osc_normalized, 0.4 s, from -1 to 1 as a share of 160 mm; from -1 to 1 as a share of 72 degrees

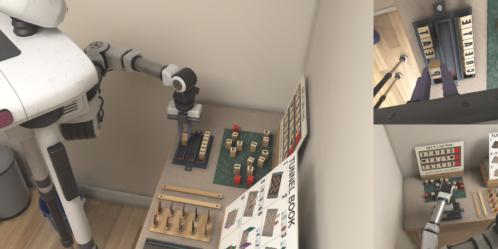R 582 -56 82, 1 -1 -100, 62 -78 1, 19. Base. Camera -41 -838 966, 48 59 -65, 78 -63 0

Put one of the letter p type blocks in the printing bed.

[-0.020, 0.023, -0.014, 0.003, 0.001, 0.000, 0.76, 0.000, 0.000, 0.000]
